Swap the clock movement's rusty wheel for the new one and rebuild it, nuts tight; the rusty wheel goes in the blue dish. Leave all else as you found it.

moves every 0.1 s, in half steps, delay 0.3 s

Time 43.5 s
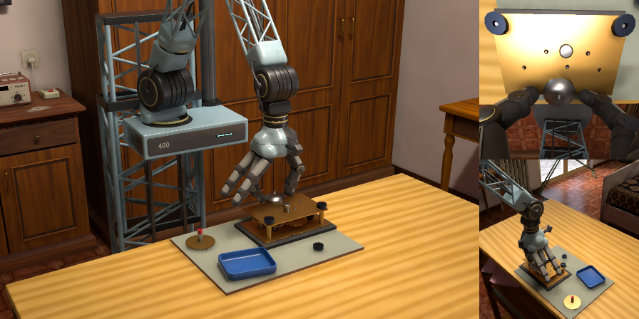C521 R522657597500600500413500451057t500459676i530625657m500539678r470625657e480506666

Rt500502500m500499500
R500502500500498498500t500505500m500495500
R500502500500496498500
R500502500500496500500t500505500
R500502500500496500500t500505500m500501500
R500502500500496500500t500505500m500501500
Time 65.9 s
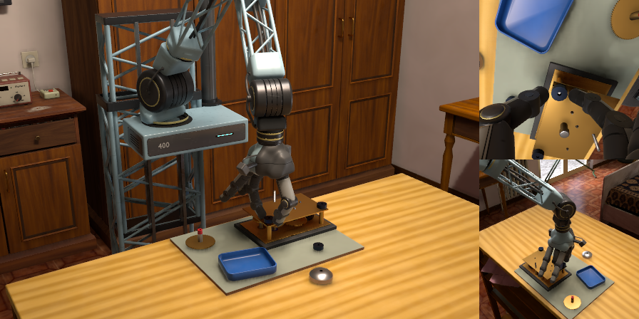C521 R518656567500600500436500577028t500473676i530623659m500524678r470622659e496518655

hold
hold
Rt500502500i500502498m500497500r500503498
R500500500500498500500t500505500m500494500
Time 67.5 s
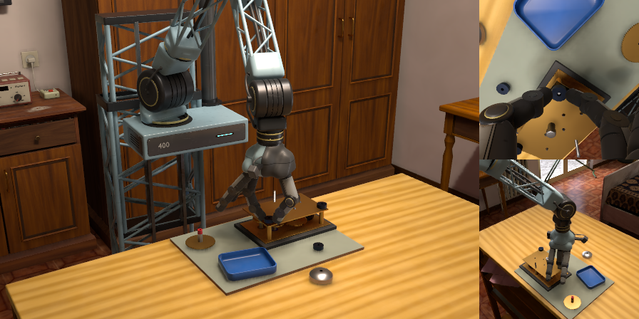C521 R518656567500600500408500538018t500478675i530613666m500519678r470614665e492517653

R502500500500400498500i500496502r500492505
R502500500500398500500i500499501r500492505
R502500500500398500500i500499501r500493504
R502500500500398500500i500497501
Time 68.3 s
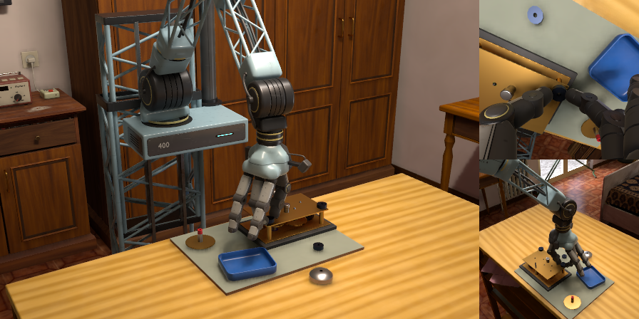C521 R518656567500600500456500410018t500478675i530601674m500519678r470597676e477515645

R502500500500400500500
R500500502500400498500
R500500502500398498500
R500500502500398500500
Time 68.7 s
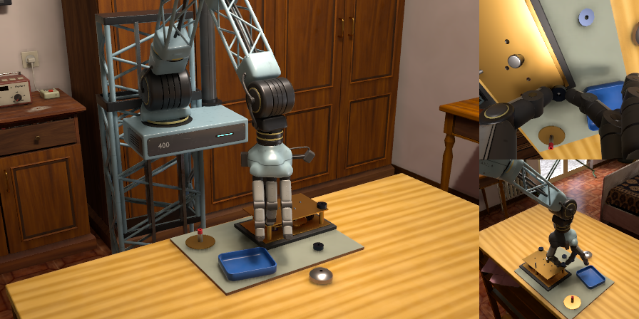C521 R518656567499600500516500401017t500478675i530601675m500519678r470597676e472515643

R500500502500398500500
R502500502500400500500e459508477
R500500500500400498500
R500500500500398498500
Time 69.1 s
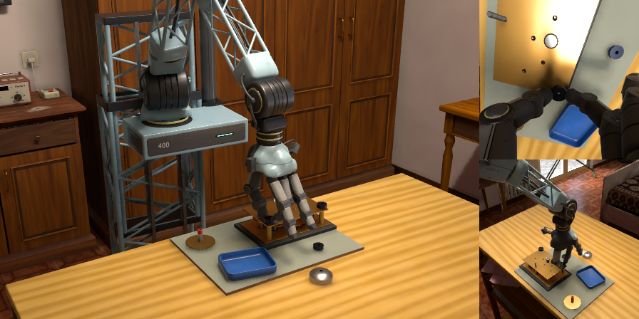C521 R518657567500600500576500436017t500478675i530601675m500519678r470597676e465515639

R500500502500398500500
R500500502500398500500
R500500500500424500500
R500500500500462498500
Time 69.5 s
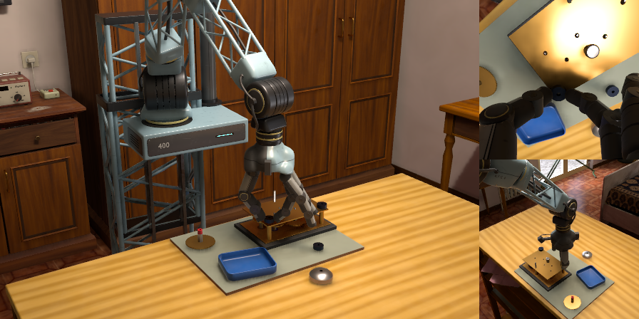C521 R518657567500600500600500501017t500478675i530601675m500519678r470597676e457517634

hold
R500500502500500500500
hold
Rt500506498i500505497m500491497r500499500
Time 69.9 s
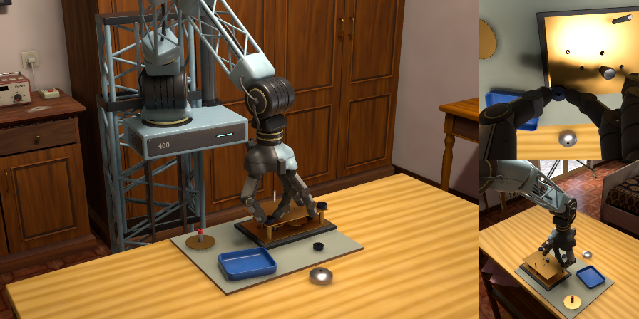C521 R518657567500600500590500543017t500478675i530601675m500518678r470597676e452519631

R500500500500502500500t500502499i500502499m500497499r500499500
Rt500499500i500501500m500501500r500501500
R500500500500504500500r500501500
R500498500500512500500t500499500i500499500m500501500
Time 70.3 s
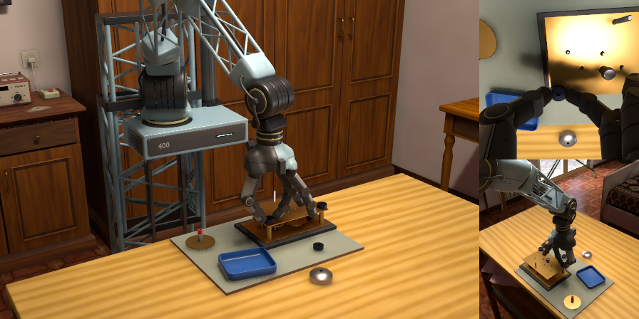C521 R518657567500600500590500543018t500478675i530601675m500519678r470596676e452518631

R500500500500546500500t500499500i500499501
R500502500500580500500t500496500i500505497m500504500r500506497
R500502500500598500500i500504498
R500500500500602500500i500505497r500505497
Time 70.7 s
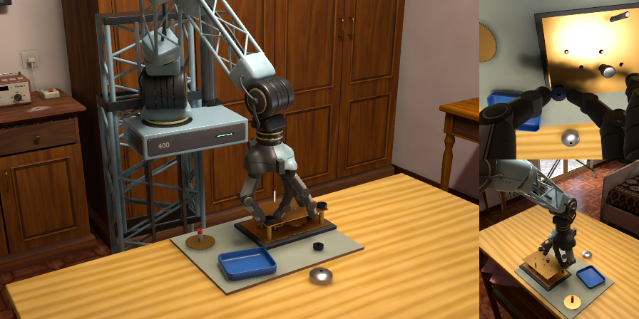C521 R518656567500600500593500537021t500477675i530600675m500521678r470598676e452518631

R500498500502602500500t500499500i500506496r500506496
R500500500502602500500i500509494r500512492
R500500500500602500500i500515489r500515490
R500500502500602502500i500513490r500515489
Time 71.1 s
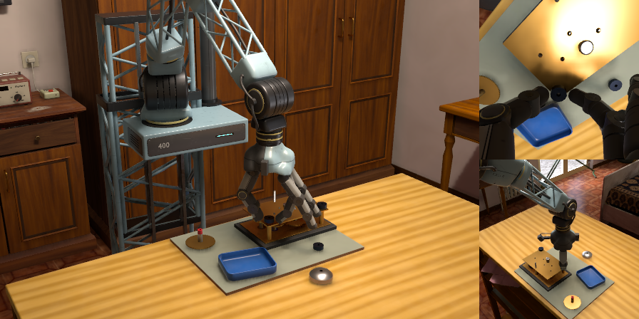C521 R518657567500600500593500462028t500473676i530606672m500524678r470604672e461516636

R500498502500602502500i500507495r500510492
R500498500500600500500i500506494r500507494e528496515
R500500500500600500500i500505495
R498500500500602500500
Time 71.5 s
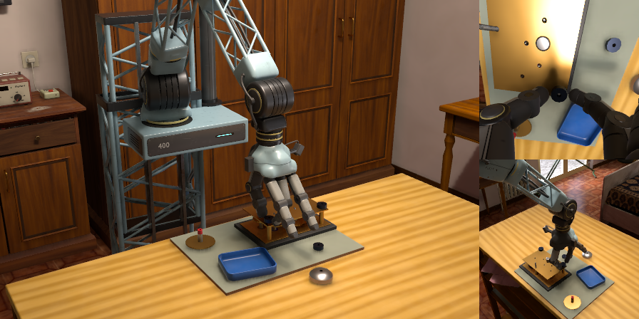C521 R518657567500600500553500415028t500473676i530618663m500525678r470619662e466515640

R500500500500602500500i500505496
R502498500500602500500i500508493
R500500500500600500500i500505496
R500502500502600500500i500503497
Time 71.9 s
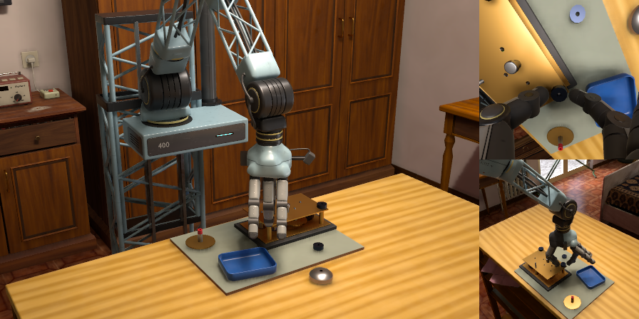C521 R518657567500600500485500401028t500473676i530619662m500525678r470624658e472514643

R500500500502602502500
R500498500500602502500
R502500500500600502500
R500500500500600500500
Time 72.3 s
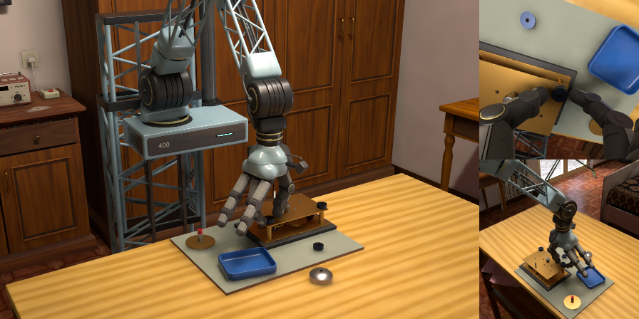C521 R518657567500600500424501435028t500473676i530624658m500525678r470624657e479515647

R498500500500602500500e529506517
R500500500500602500500
R500500500500602502500
R500500500500600502500
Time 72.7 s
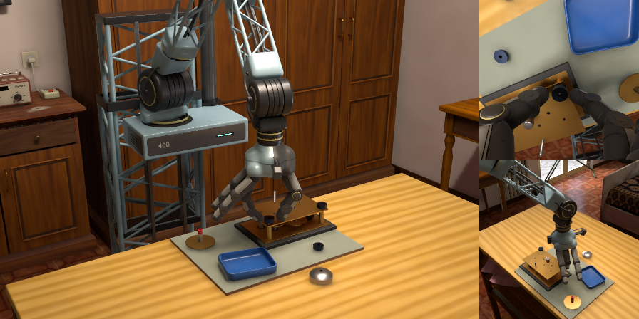C521 R518656567500600500400500500028t500473676i530624657m500525678r470624657e487516650

R500500502500600502500
R500500500500600500500
R500500498500574500500
R500502500
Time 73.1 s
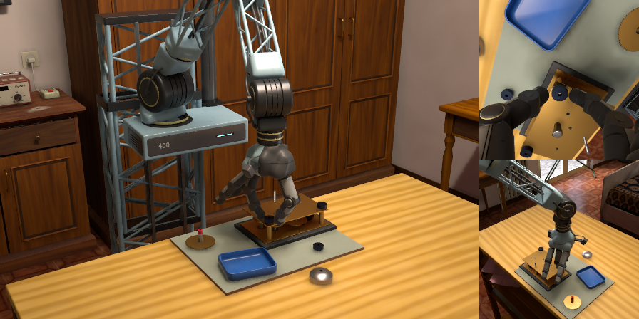C521 R518656567500600500424500565028t500473676i530624657m500525678r470624657e494517654

hold
R498500500500500500500
hold
R500500500
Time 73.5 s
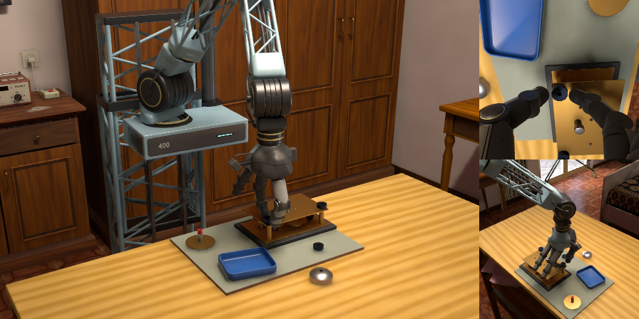C521 R518656567500600500457500590028t500473676i530624657m500525678r470624657e499519657

Rt500502501m500497500
R500500502500498500500t500504501m500494500
R500500500500496500500t500505500
Rt500506500m500494500
R500500500500496500500t500506500m500499500
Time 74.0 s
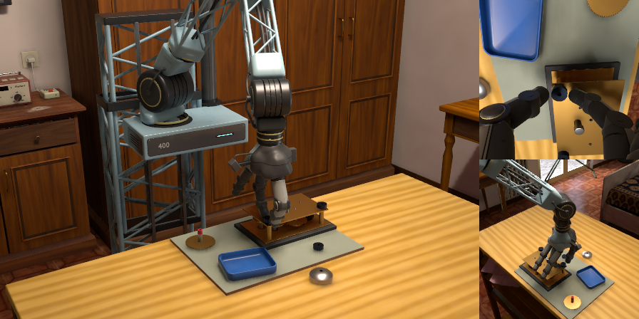C521 R518656567500600500457500590025t500474676i530624657m500522678r470624657e499519657

R500500500500496500500t500502499m500495498
R498500500500484500500t500505498i500496503m500490496r500497502
R498500500500452500500t500508496i500493506m500485494r500493506
R498500500500418500500i500492506m500485494r500493506
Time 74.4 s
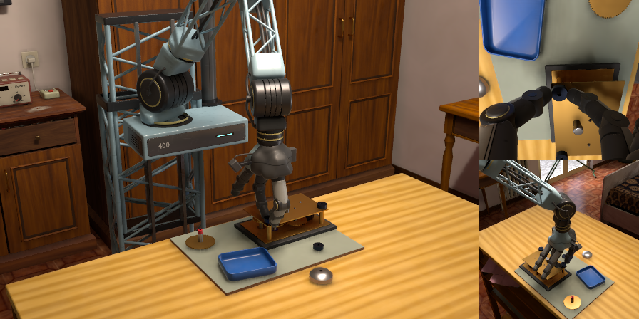C521 R518656567500600500455500589020t500478677i530624657m500521679r470624657e499519657

R500498500500400500500t500509497i500492506m500485495r500492506
R500498500500398500500i500492506r500492506
R500498500500398500500i500492505r500492506e455488478
R500498500500400498500i500492505r500492505
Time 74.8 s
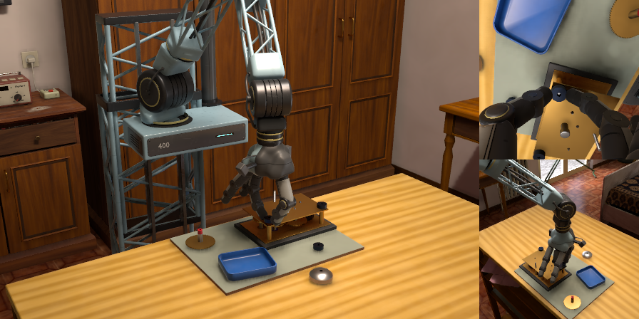C521 R518657567500600500424500565018t500478676i530617663m500519678r470618663e496518655

R500498500500400498500i500492505r500492505
R500500500500398498500i500492505r500493504
R500500498500398500500i500492505r500493504
R500498498500398500500i500491504r500494503
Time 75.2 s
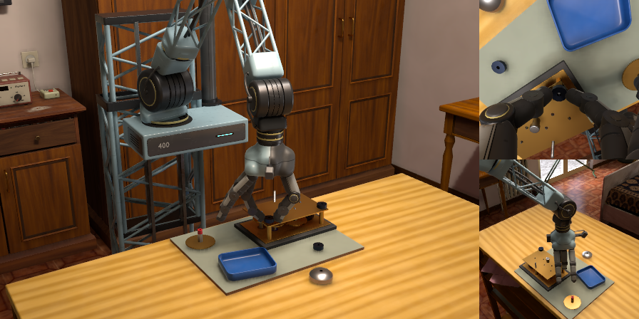C521 R518656567500600500400500501018t500478676i530608669m500519678r470608670e487516651

R500498500500400500500
R500500500500400498500i500495502r500496502
R500500500500398498500
R502500500500398498500r500496501
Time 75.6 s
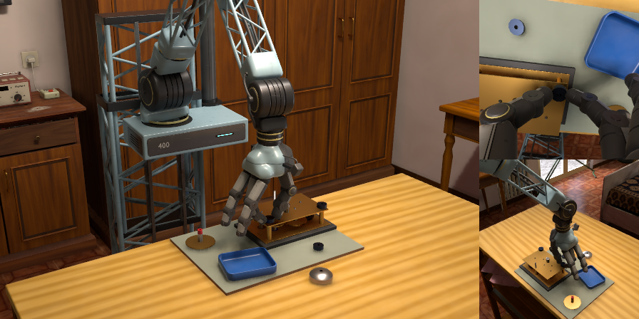C521 R518656567499600500424499435018t500478676i530597675m500519678r470600674e481515648

R502500500500398500500
R502500500500400500500
R502500500500400498500
R500500500500398498500
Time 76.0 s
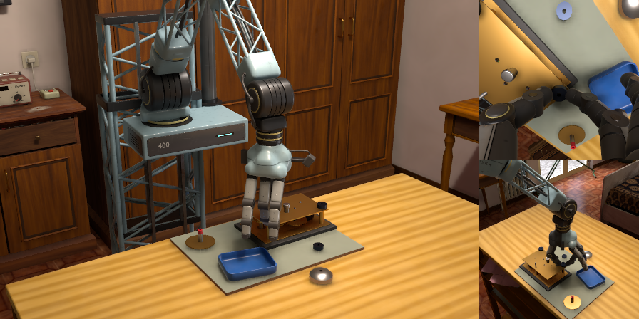C521 R518656567500600500484500401018t500478676i530594676m500520678r470596676e474515644

R500500500500398498500
R502500502500398500500
R502500500500400500500
R502500500498398500500
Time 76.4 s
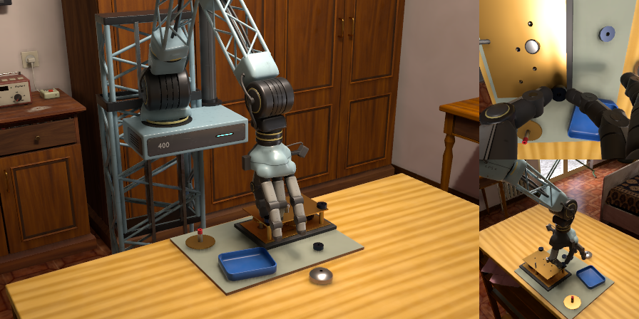C521 R518657567500600500553500415018t500478676i530594676m500519678r470595676e467515640

R500498502500398498500
R500500502500398498500
R500500500500400500500
R500498502498402500500
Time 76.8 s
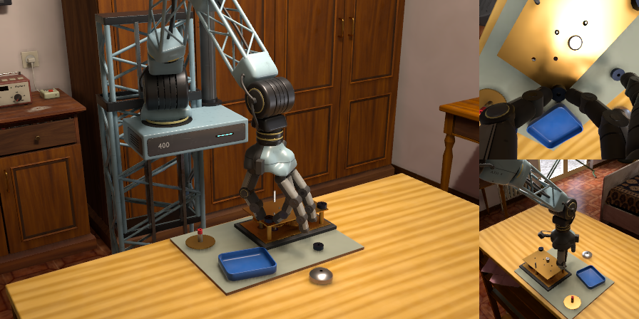C521 R518657567499600500595500470018t500478676i530594676m500519678r470595676e461516637

R500500502500430500500
R500500500500468498500
R500500500
hold
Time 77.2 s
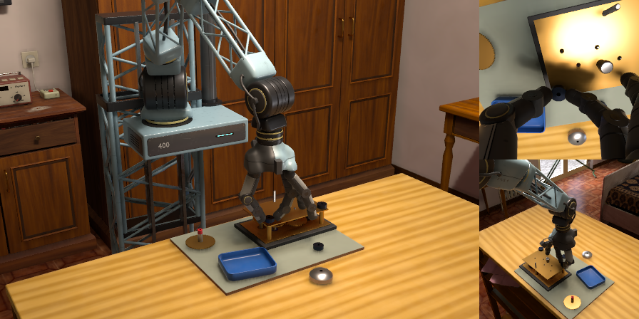C521 R518657567500600500593501537018t500478676i530594676m500519678r470595676e454518633

hold
Rt500505498m500491497
R500500502500502500500t500501500m500498500
R500500500500504500500t500499500m500501500
R500498500500510500500
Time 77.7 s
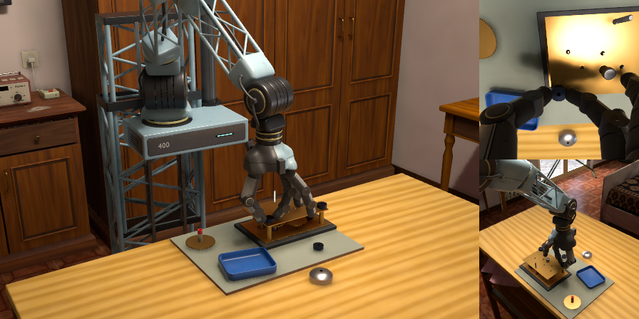C521 R518657567500600500590500543018t500478676i530594676m500519678r470595676e452518632

R500500500502542500500t500499500m500501500
R500502500502578500500t500499500
R500502500500598502500t500496499i500502499m500504499r500502499e531492518
R500500500500602502500t500495499m500505499
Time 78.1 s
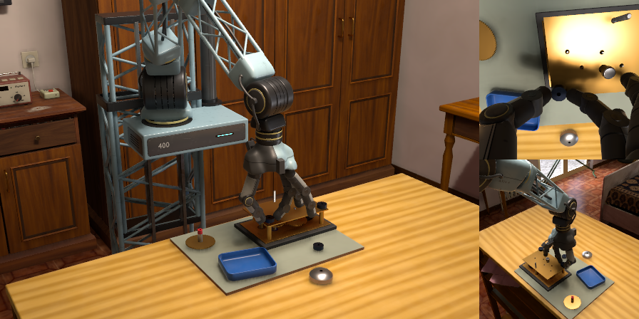C521 R518656567500600500592500540021t500477676i530594676m500521679r470595676e452518632

R498500502500602500500t500495499
R500500500500602500500t500498500i500509496m500502500r500509496
R500500500502602500500t500501500i500515492r500518490
R500498500502602500500i500517490m500499500r500520488
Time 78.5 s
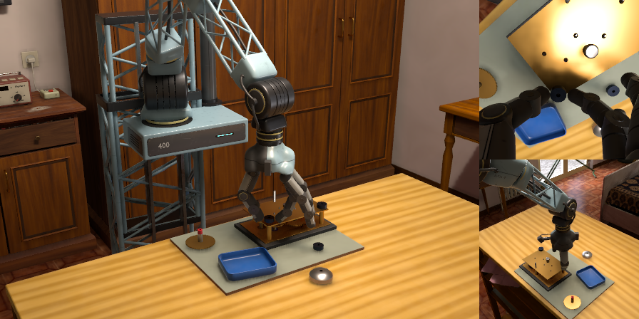C521 R518657567500600500596500472029t500473676i530596675m500525678r470596675e460516636

R500498500500602500500i500516489r500517488
R500498502500600502500i500513490r500511491
R502500500500600502500i500510492r500507494
R500502500500602500500i500507495r500505496
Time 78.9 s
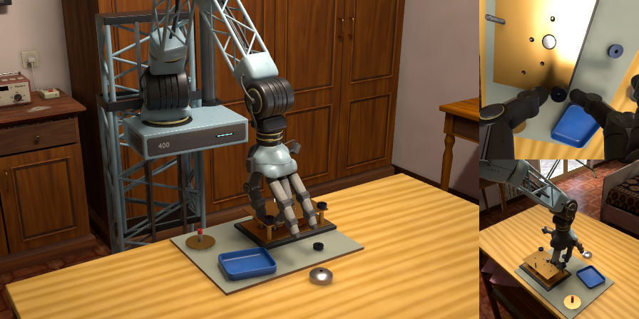C521 R518657567500600500562500421030t500472676i530609669m500526678r470612667e465515639

R500500500500602500500r500503498
R500498502500602500500
R500500500500600500500
R500500500500600500500
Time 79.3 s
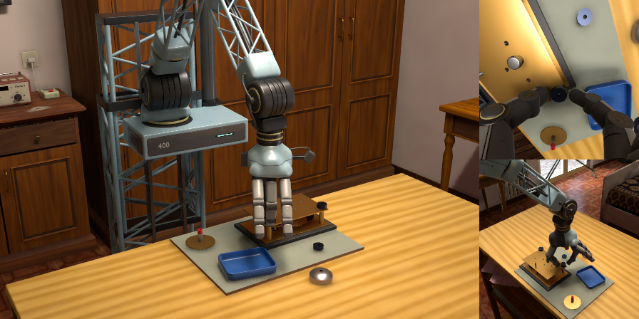C521 R518657567500600500486500401029t500473676i530624657m500525678r470624657e474514644

R500500500500602500500e530504513
R502500500500602502500
R500500500500602502500
R500500500500600500500
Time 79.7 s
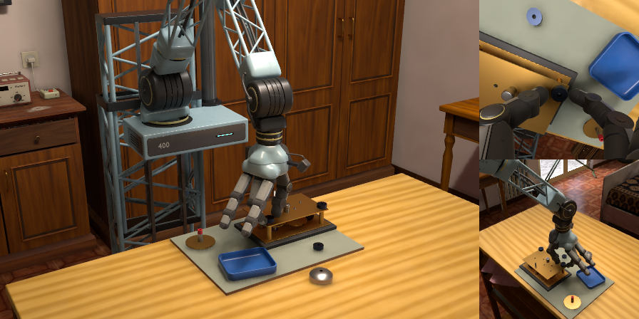C521 R518656567500600500432500427029t500473676i530624657m500525678r470625657e479515647

R500500500500600500500
R500500500500600500500
R500500500500602500500
R500500500500602500500
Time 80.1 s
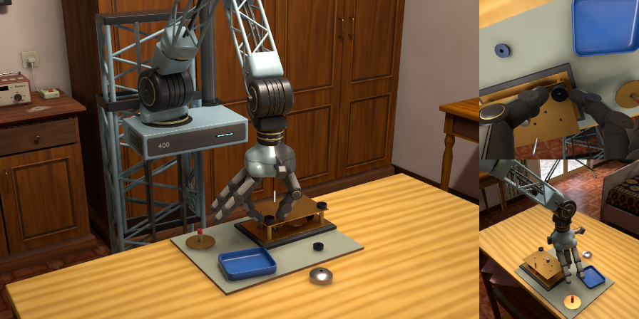C521 R518656567500600500401500490029t500473676i530624657m500525678r470625657e486515651

R500500500500602502500
R500500500500600502500e536512516
R500502500500576500500
R498502500500538500500
